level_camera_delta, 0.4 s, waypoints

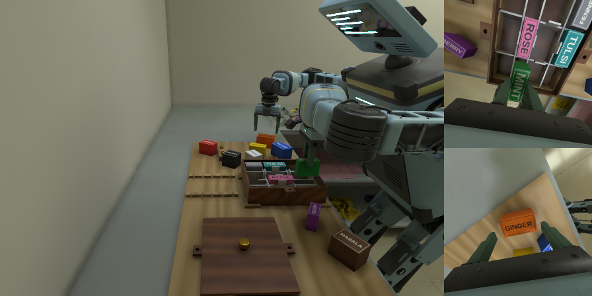R 220 414 1224, 0 100 0, 94 0 -33, 92. L 293 378 801, 1 100 0, -4 0 100, 29. Base. Camera 511, 1 39 92, 100 -2 0

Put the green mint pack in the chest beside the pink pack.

R500500500 L500536500500500500497 B500500500
